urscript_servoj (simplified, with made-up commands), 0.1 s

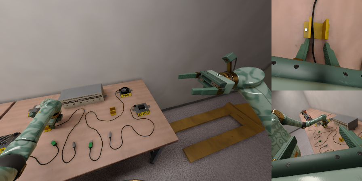R joints 34 51 -13 107 -70 86 -73, 410 -187 404, -2 100 -8, 99 1 -15, 110. L joints 23 38 -4 70 48 -111 -53, 417 581 18, -7 41 -91, 98 19 1, 36. Torso joints 431. Base. Camera 122 3 615, 75 3 -67, 3 -100 0
right: servoj([0.5974, 0.8867, -0.2322, 1.8693, -1.2155, 1.4930, -1.2778])
right: rq_move(0)
left: servoj([0.3930, 0.6556, -0.0624, 1.2178, 0.8301, -1.9319, -0.9224])
left: rq_move(171)
set_torso([0.431])
set_base([0.000, 0.000, 0.0000])

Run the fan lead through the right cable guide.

left: servoj([0.3927, 0.6544, -0.0503, 1.2339, 0.8473, -1.9592, -0.9162])
set_base([0.000, 0.000, 0.0001])
